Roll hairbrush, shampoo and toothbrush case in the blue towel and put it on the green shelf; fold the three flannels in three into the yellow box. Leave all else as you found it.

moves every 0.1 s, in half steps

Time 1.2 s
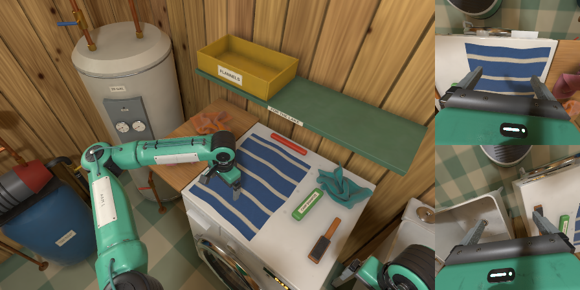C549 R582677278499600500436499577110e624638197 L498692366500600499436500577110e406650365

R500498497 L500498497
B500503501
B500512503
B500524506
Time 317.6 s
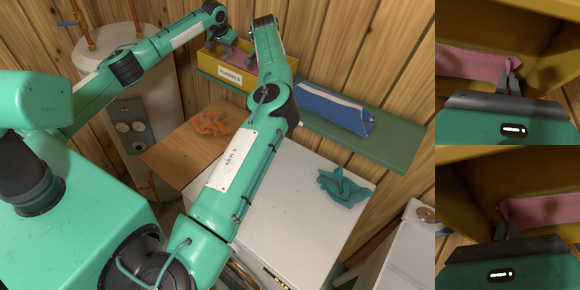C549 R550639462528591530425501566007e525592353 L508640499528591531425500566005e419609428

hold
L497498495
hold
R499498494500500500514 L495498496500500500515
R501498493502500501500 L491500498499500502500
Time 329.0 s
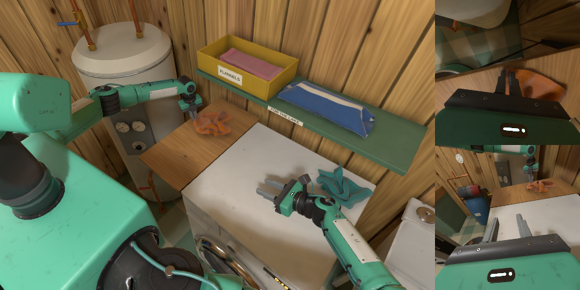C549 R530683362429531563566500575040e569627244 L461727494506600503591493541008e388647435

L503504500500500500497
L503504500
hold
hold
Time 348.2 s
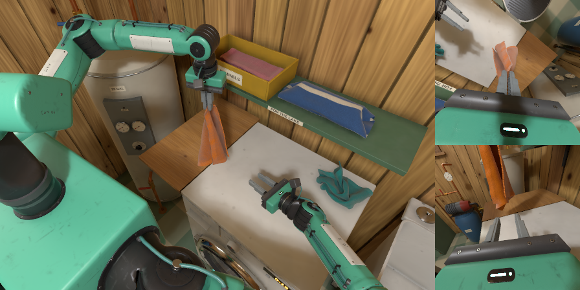C549 R525684370439518577578500562033e568635245 L487633404500600500406499533004e398584431

hold
hold
hold
hold
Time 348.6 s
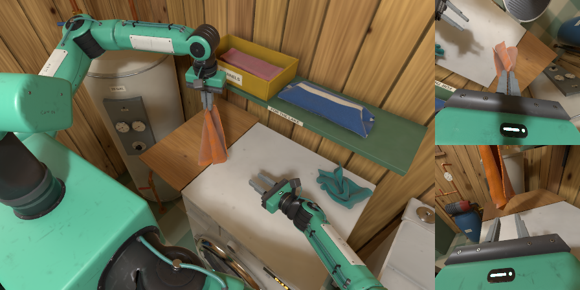C549 R525684370439518577578500562033e568635245 L487633404500600500406499533004e398584431

hold
hold
hold
hold
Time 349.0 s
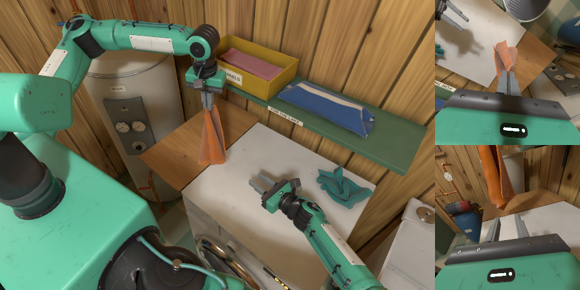C549 R525684370439518577578500562033e568635245 L487633404500600500406499533004e398584431

hold
hold
hold
hold
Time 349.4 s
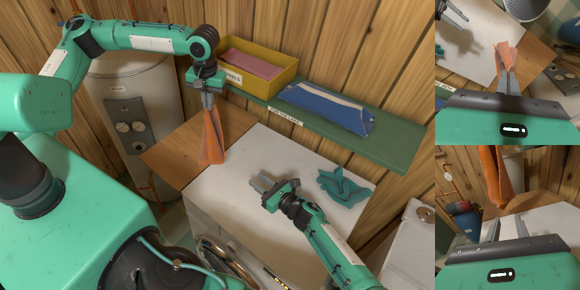C549 R525684370439518577578500562033e568635245 L487633404500600500406499533004e398584431

hold
hold
hold
hold
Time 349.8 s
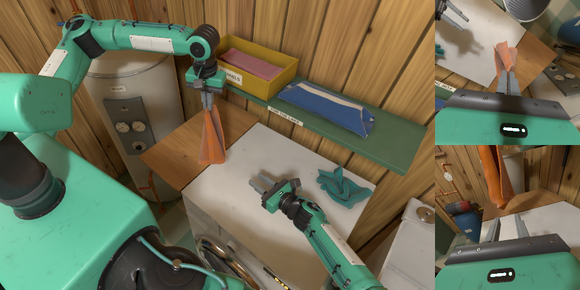C549 R525684370439518577578500562033e568635245 L487634404500600500406499533004e398584431

hold
hold
hold
hold
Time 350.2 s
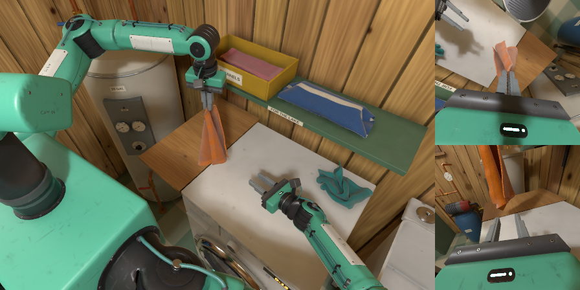C549 R525684370439518577578500562033e568635245 L487633404500600500406499533004e398584431

hold
hold
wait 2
R486496507500502500500
R476494516502504501500e505502519
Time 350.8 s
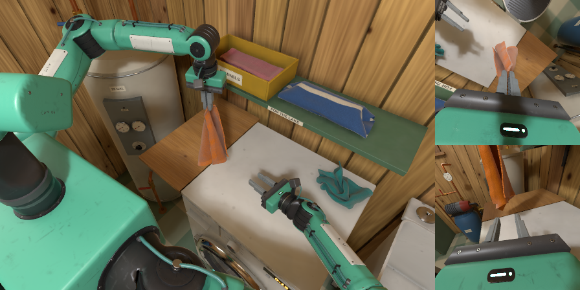C549 R525684370439518577578500562033e568635245 L487633404500600500406499533004e398584431

R465492523502506501500e504510524
R460490529502506501500
R459492531502508501500
R459492531503508500503
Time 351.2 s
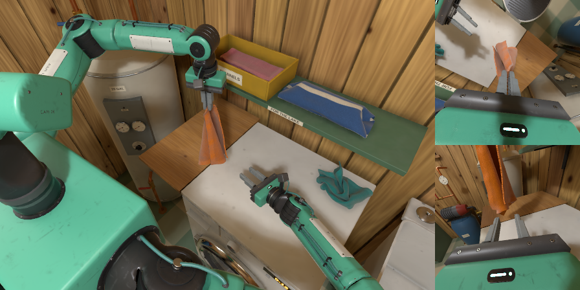C549 R517682377443516580582500558033e568638250 L487634405500600500406499533004e398584431

R459494531503508500500
R460496532503508503500
R461498535502508501500
R461498535
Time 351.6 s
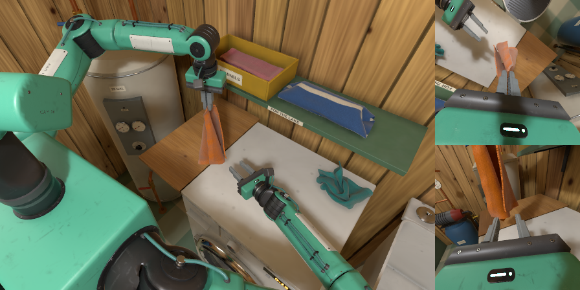C549 R509682384448514584585500553036e567647255 L487633404500600500406499533004e398584431

R465498539
R470500540
R473502542
R475502542
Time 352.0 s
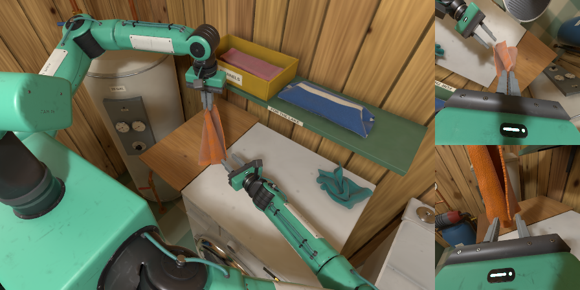C549 R502683393448514584585500553036e566652265 L487634404500600500406499533004e398584431

R480502533
R488500521
R492500509
hold
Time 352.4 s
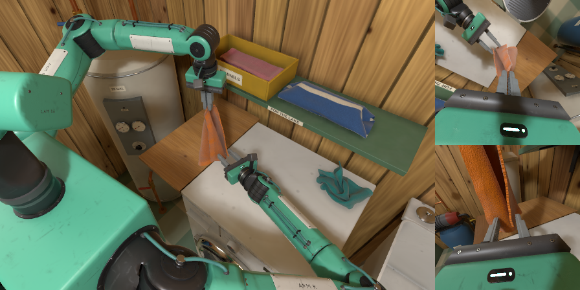C549 R500683399448514584585500553036e566655271 L487634405500600500406499533004e398584431

hold
hold
hold
hold
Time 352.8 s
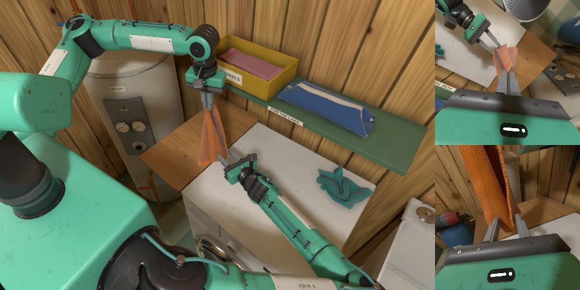C549 R500683399448514584585500553036e566655271 L487633404500600500406499533004e398584431

hold
hold
hold
hold
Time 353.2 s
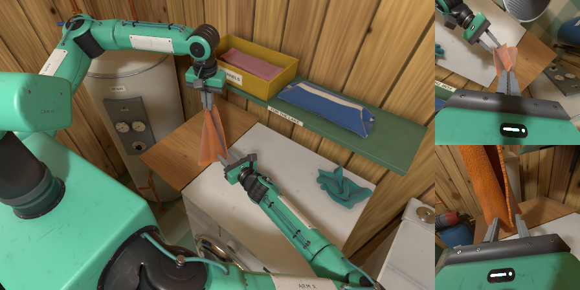C549 R500683399448514584585500553036e566655271 L487633404500600500406499533004e398584431

R500498500500500500491
R502498501500500500482
R502498501
R502498501500500500491
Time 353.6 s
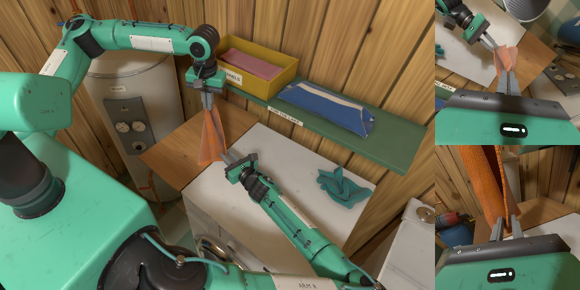C549 R500683399448514584585500553018e566654271 L487634404500600500406499533004e398584431

R502498501
R502498501501500498495
R503498503
R502498501500500500500
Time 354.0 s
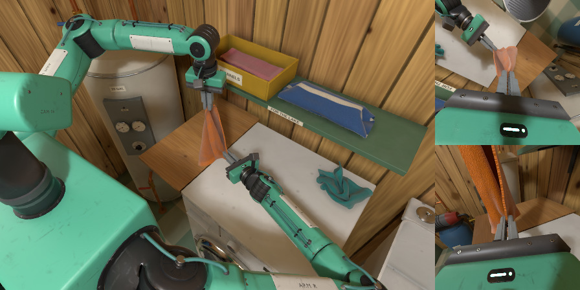C549 R502683400448514584585500553004e566654271 L487634404500600500406499533004e398584431

R499498502
hold
hold
hold
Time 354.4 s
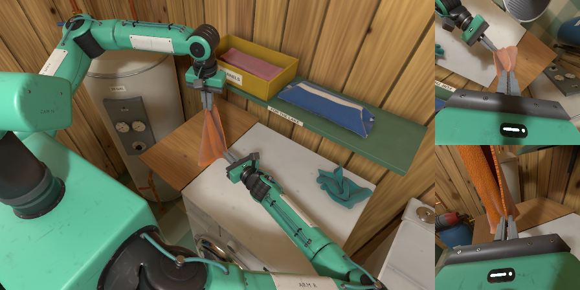C549 R502683400448514584585500553004e566654271 L487634404500600500406499533004e398584431

hold
hold
hold
hold
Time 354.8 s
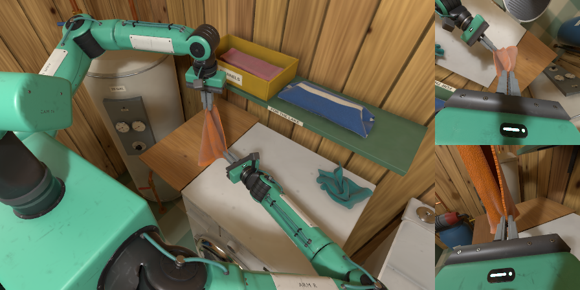C549 R502683400448514584585500553004e566654271 L487634404500600500406499533004e398584431

hold
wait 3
R498498499500500500510
hold
R498498496
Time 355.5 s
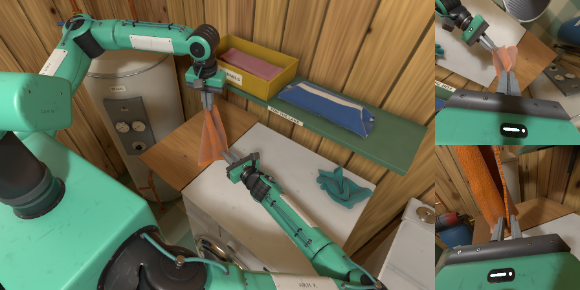C549 R502683400448514584585500553014e566654271 L487634404500600500406499533004e398584431

R498498496
hold
hold
hold
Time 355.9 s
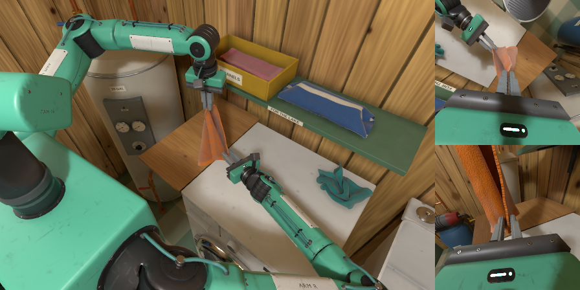C549 R502683399448514584585500553014e566654271 L487633404500600500406499533004e398584431

hold
hold
hold
hold
